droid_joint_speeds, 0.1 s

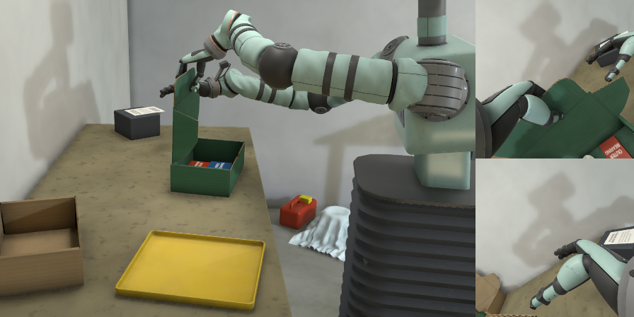R joints 50 38 -17 71 104 -34 45, 703 -181 184, 25 96 -14, 97 -26 0, 81, tips 12 -9 104, 18 87 105, 3 89 105. L joints 101 22 -64 69 77 -98 98, 637 -53 236, 14 0 -99, -99 -1 -14, 0, tips 12 -35 104, 18 -44 105, 2 -45 105. Torso joints 220. Base. Camera 307 1300 537, 13 -93 -34, -99 -15 4

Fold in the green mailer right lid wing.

[-0.10, 0.05, 0.04, 0.18, 0.16, -0.16, -0.03, 0.10, 0.000, 0.000, 0.000, 0.000, 0.000, 0.000, 0.000, 0.007, 0.010, 0.00, 0.00, 0.00, 0.00, 0.00, 0.00, 0.00, 1.00, 0.000, 0.000, 0.000, 0.000, 0.000, 0.000, 0.000, 0.000, 0.000, 0.000, 0.000, 0.000, 0.00]
